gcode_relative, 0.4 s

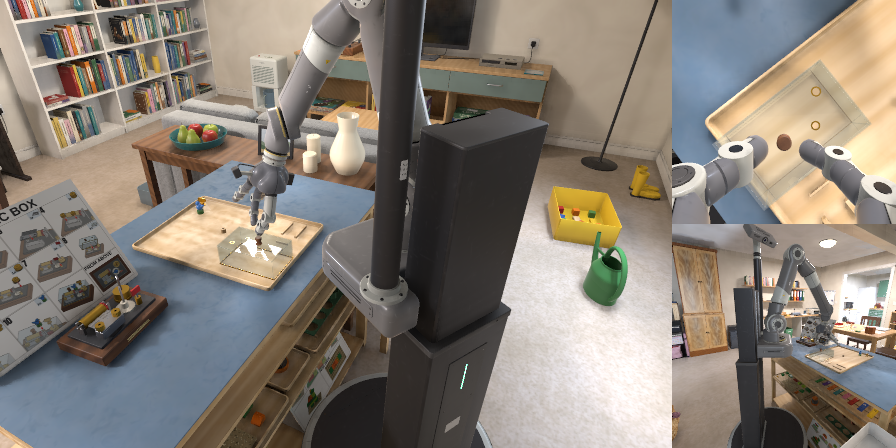R 414 215 939, 4 33 -94, 99 -12 0, 28, tips 0 -27 176, 30 123 159, 0 24 178, -30 125 157. Base. Camera -539 561 1566, 72 -45 -54, -53 -85 0

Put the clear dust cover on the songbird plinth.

G91 G1 X0.7 Y-0.3 Z-6.8 A-0.1 B-0.1 C0.5 S27.7
